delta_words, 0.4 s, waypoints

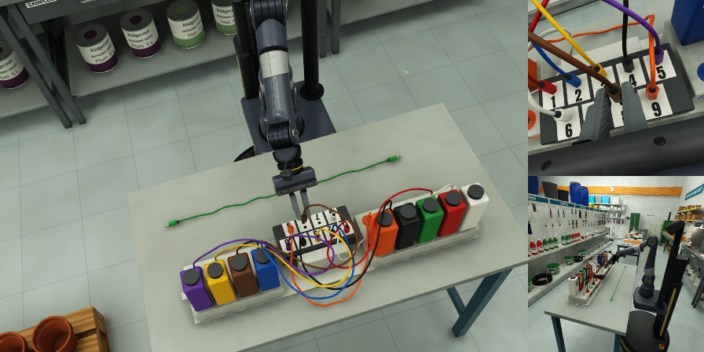R -18 1290 710, 19 71 -68, -96 -1 -27, 15. Base. Camera 1443, -8 83 54, 100 10 0

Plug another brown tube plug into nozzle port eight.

R right 1 down 26 tipnear 1 close 15 B500500500
